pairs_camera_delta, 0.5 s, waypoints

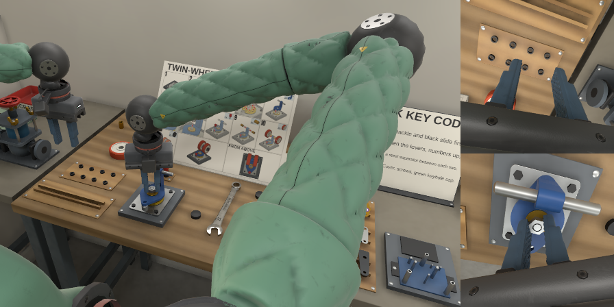R -201 85 938, -6 83 56, 99 -4 16, 16. L -424 -35 946, -6 83 55, -98 -16 15, 36. Base. Camera 665, 6 -83 -56

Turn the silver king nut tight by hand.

R: position x=+1 y=+1 z=+0 rotation rx=-3.6 ry=+52.0 rz=+35.1 grip=-7 | L: position x=+0 y=+0 z=+0 rotation rx=+0.0 ry=+0.0 rz=+0.1 | base forward=+0 left=+0 turn_left=+0.0
